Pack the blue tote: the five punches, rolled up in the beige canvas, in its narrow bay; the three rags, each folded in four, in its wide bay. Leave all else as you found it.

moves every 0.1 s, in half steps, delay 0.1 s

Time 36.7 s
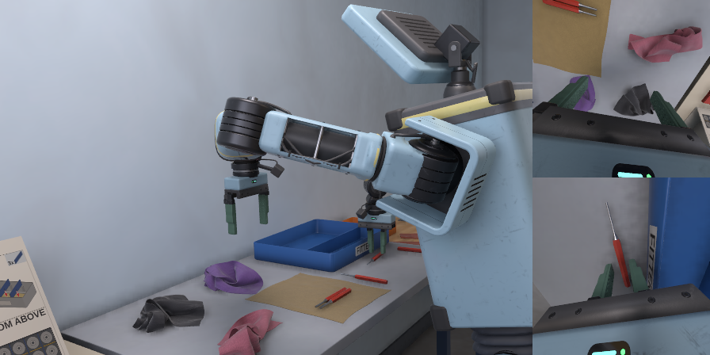C508 R582634701500600500414500551028e652550694 L484584591500600499441500420110e489518516

hold
R500500500
hold
R503500500500500500472
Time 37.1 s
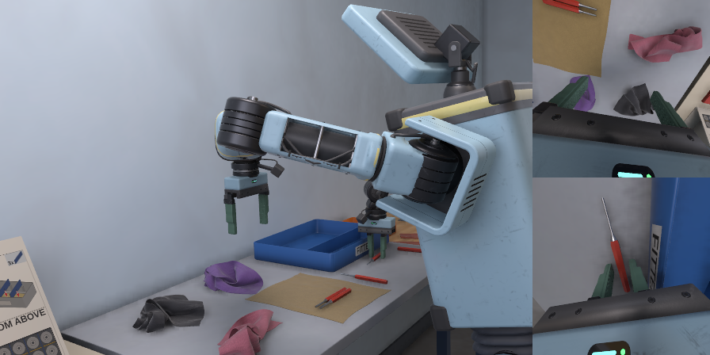C508 R582637701500600500414500551028e652551694 L484584591500600500441500420110e489518516

R500502500
hold
hold
R500502500
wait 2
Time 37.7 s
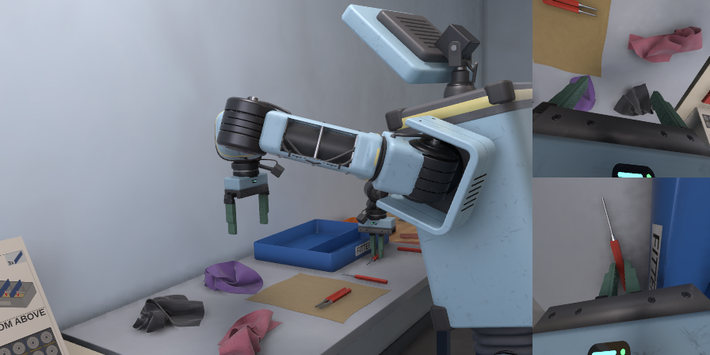C508 R582637702500600500414500551013e652551694 L484584591500600499441500420110e489518516

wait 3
R499480496
R498458491
R496448488e508474501
R494452482
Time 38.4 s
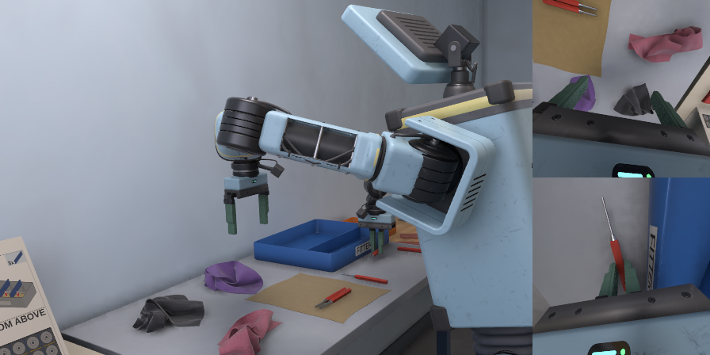C508 R582632700499600500414499551013e653550694 L484584591500600499441500420110e489518516

R491462479
R491478476
R488490471
R484496464500502500500
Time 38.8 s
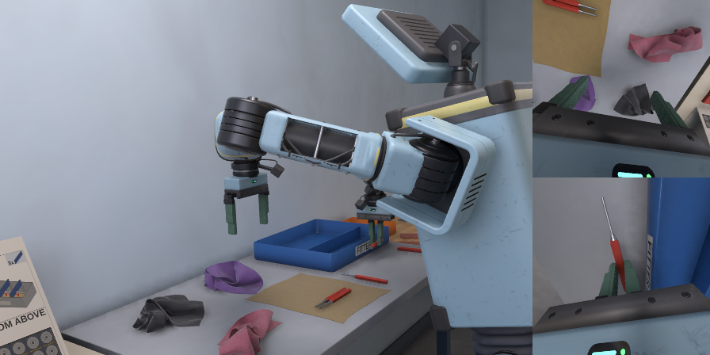C508 R580625695500600500414500551013e653546694 L484584591500600499441500420110e489518516

R477498452500504500500
R470500442
R462500433500502500500
R460500427500504500500
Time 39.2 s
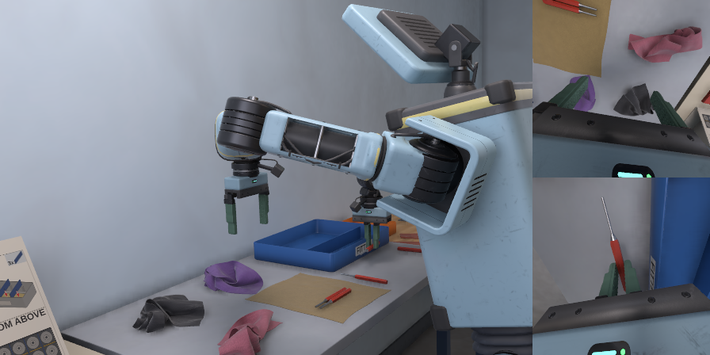C508 R574625685500600500415500552013e648547694 L484584591500600499441500420110e489518516

R457500419e436502497
R453500415500504500500e428500493
R449500410e420506489
R447500407498502501500e416510484
